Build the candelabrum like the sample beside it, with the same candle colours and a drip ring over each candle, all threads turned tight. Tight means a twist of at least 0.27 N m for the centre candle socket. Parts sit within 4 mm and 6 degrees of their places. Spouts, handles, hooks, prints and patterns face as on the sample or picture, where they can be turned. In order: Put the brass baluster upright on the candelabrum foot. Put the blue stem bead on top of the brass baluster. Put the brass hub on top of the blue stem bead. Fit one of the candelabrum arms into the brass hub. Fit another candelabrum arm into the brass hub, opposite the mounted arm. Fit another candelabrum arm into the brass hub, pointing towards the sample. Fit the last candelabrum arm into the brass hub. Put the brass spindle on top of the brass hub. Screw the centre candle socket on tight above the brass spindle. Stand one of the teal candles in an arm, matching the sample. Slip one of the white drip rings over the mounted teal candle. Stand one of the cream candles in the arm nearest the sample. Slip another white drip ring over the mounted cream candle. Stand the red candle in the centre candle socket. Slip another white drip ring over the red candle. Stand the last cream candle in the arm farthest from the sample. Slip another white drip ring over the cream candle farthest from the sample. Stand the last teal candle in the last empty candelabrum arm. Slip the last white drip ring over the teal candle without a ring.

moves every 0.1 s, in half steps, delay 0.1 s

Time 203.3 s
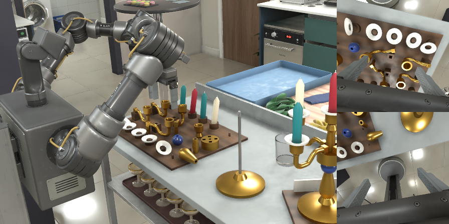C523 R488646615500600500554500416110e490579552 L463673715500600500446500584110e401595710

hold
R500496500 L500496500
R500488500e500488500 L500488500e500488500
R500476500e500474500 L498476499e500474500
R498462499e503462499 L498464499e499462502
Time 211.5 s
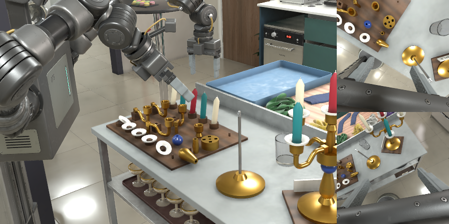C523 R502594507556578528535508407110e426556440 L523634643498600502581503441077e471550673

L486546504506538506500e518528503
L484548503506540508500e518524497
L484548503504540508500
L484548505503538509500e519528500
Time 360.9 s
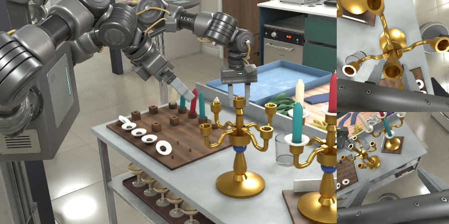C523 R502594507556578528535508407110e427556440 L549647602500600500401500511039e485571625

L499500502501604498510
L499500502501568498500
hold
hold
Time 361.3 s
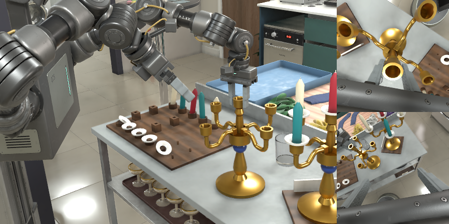C523 R502594507556578528535508407110e427556440 L549647602500600500425500566039e484568625

hold
hold
hold
hold
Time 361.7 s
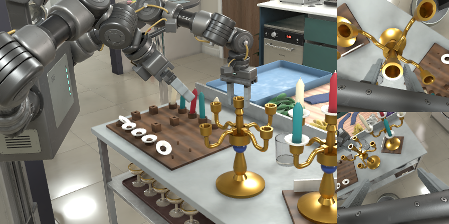C523 R502594507556578528535508407110e427556440 L548647603500600500424500566049e484568625

L500498500500500500500
hold
hold
hold
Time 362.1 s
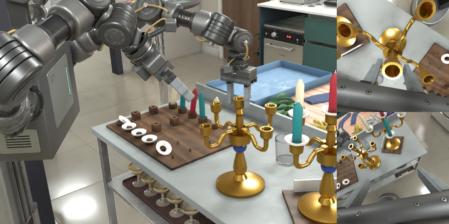C523 R502594507556578528535508407110e427556440 L549647603501600500424500566049e484568625

L500500500
hold
L500500500500476500500
L500500500500432500500
L500500500500400500500e509528492
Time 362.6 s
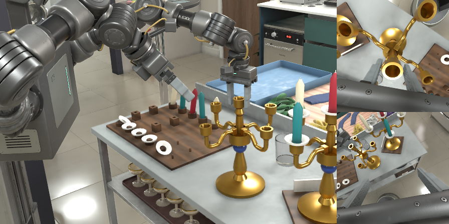C523 R502594507556578528535508407110e427556440 L549647602501600500421500561049e484568625

L500500500498388499500
L500502500500386500500
L499500502500386500500e504520489
L498500499500386500500e501506496
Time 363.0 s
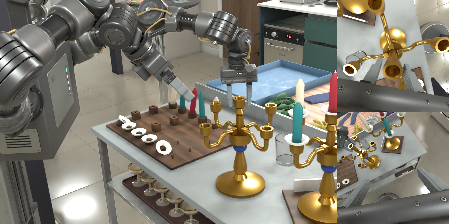C523 R502594507556578528535508407110e427556440 L549647602501600500401501489049e486574623

L499498502501386498500e499498502
L499498502501386498500e500500500
L499500502498386499500e501500498
L500500500498388499500e500500500
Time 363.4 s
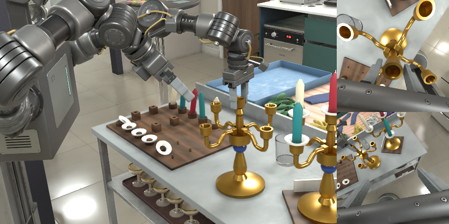C523 R502594507556578528535508407110e427556440 L549647602501600501440501420049e486575622

L500502500500388500500e500502500
L500500500500386500500e499500502
L500498500500386500500e499498497
L499498502500386500500e499500502
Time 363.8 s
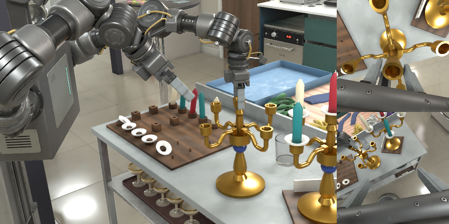C523 R502594507556578528535508407110e427556440 L549647602501600501517500401049e486575622

L500498500499388497500e501502503
L500500500499388497500e502502501
L499502502500386500500e500502500
L499500502500386500500e499498497
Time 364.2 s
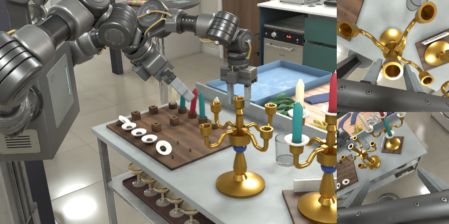C523 R502594507556578528535508407110e427556440 L549647603501600501589499454049e486575622

L498500499498386499500e500498500
L498498499498386499500e500500500
L500500500498388499500e501502498
L500500500500388500500e499498497
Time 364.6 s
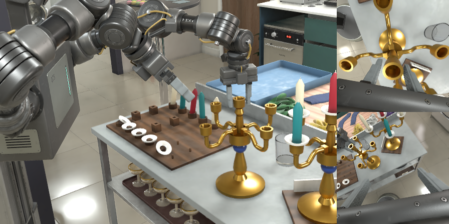C523 R502594507556578528535508407110e427556440 L549647602501600501594499534049e486575622

L500500500500386500500e499500502
L499500502498386499500e501502503
L500500500498386499500e501502503
L500500500500388500500e499502496
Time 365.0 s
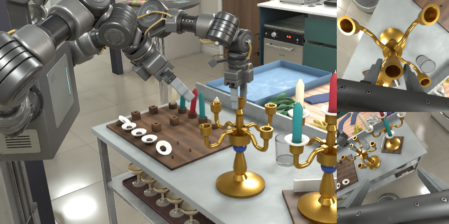C523 R502594507556578528535508407110e427556440 L549647602501600500549499587049e486575622

L498500499500388500500e500504494
L500500500498410499500
L500500500498454499500
L499500502500486500500
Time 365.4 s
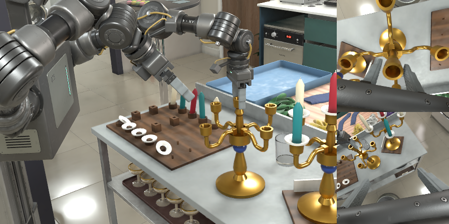C523 R502594507556578528535508407110e427556440 L549647602501600500476500597049e486577621

Le499494504
L500500500500502500488
hold
hold
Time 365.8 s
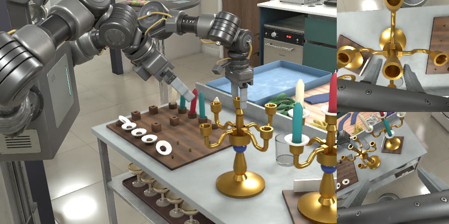C523 R502594507556578528535508407110e427556440 L549647603501600500470500595049e486576622

hold
hold
hold
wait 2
L500500500500544500493
